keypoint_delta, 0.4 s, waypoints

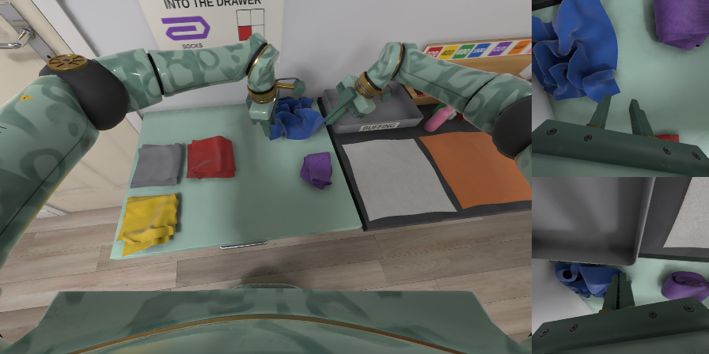R 201 458 469, -48 88 1, 33 20 -92, 2. L 12 443 422, 14 99 8, -25 11 -96, 33. Base. Head 0 60. Camera 1271, 0 87 50, 100 0 0

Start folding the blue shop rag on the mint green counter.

R507501498495497496490495504 L542527527456498488458507488 B500500500 E500500
